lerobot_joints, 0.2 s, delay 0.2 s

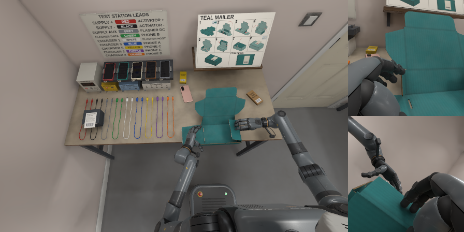R joints 28 25 -15 59 114 -83 -98, 549 -103 901, 1 71 -71, -2 71 71, 49, tips 17 15 124, 26 79 125, 6 81 125, -15 79 121. L joints -15 33 -22 113 40 -21 32, 498 155 897, 23 -69 -69, -97 -11 -22, 96, tips 17 37 107, 30 -116 119, 6 -115 122, -19 -116 117. Torso joints 770. Base. Camera 191 300 1940, 41 2 -91, -2 -100 -3
{"right_j1.pos": 27.9, "right_j2.pos": 25.4, "right_j3.pos": -14.9, "right_j4.pos": 58.8, "right_j5.pos": 114.0, "right_j6.pos": -83.0, "right_j7.pos": -97.8, "right_grip.pos": 51, "right_thumb_x.pos": 17.1, "right_thumb_y.pos": 14.5, "right_thumb_z.pos": 123.7, "right_index_x.pos": 26.4, "right_index_y.pos": 78.6, "right_index_z.pos": 124.7, "right_middle_x.pos": 5.6, "right_middle_y.pos": 80.8, "right_middle_z.pos": 124.9, "right_ring_x.pos": -15.4, "right_ring_y.pos": 78.8, "right_ring_z.pos": 120.9, "left_j1.pos": -14.9, "left_j2.pos": 32.7, "left_j3.pos": -21.8, "left_j4.pos": 113.0, "left_j5.pos": 39.9, "left_j6.pos": -21.5, "left_j7.pos": 32.0, "left_grip.pos": 100, "left_thumb_x.pos": 16.6, "left_thumb_y.pos": 36.7, "left_thumb_z.pos": 106.7, "left_index_x.pos": 30.1, "left_index_y.pos": -115.9, "left_index_z.pos": 118.6, "left_middle_x.pos": 5.6, "left_middle_y.pos": -114.7, "left_middle_z.pos": 122.0, "left_ring_x.pos": -18.9, "left_ring_y.pos": -115.8, "left_ring_z.pos": 117.5, "t1.pos": 770.4, "forward.pos": 0.0, "left.pos": 0.0, "turn_left.pos": 0.0}

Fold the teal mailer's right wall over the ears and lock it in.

{"right_j1.pos": 27.9, "right_j2.pos": 25.4, "right_j3.pos": -15.0, "right_j4.pos": 58.6, "right_j5.pos": 113.8, "right_j6.pos": -82.9, "right_j7.pos": -97.8, "right_grip.pos": 50, "right_thumb_x.pos": 17.2, "right_thumb_y.pos": 14.6, "right_thumb_z.pos": 123.8, "right_index_x.pos": 26.5, "right_index_y.pos": 78.1, "right_index_z.pos": 124.7, "right_middle_x.pos": 5.6, "right_middle_y.pos": 79.2, "right_middle_z.pos": 124.8, "right_ring_x.pos": -15.6, "right_ring_y.pos": 79.1, "right_ring_z.pos": 120.9, "left_j1.pos": -14.3, "left_j2.pos": 32.3, "left_j3.pos": -21.5, "left_j4.pos": 112.3, "left_j5.pos": 39.8, "left_j6.pos": -21.5, "left_j7.pos": 32.2, "left_grip.pos": 100, "left_thumb_x.pos": 16.7, "left_thumb_y.pos": 36.5, "left_thumb_z.pos": 106.6, "left_index_x.pos": 29.0, "left_index_y.pos": -107.7, "left_index_z.pos": 123.2, "left_middle_x.pos": 5.6, "left_middle_y.pos": -110.4, "left_middle_z.pos": 123.8, "left_ring_x.pos": -18.3, "left_ring_y.pos": -112.2, "left_ring_z.pos": 119.3, "t1.pos": 770.3, "forward.pos": 0.0, "left.pos": 0.0, "turn_left.pos": 0.0}
